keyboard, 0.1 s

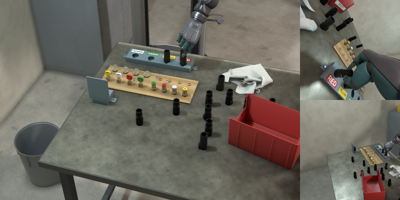R 111 1120 1572, -40 92 6, -26 -5 -96, 5, tips 16 28 122, 15 64 122, 7 32 71, -8 29 64, -17 31 57. Base. Camera 1192, -2 66 75, 100 3 0

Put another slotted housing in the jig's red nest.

> f2 x5
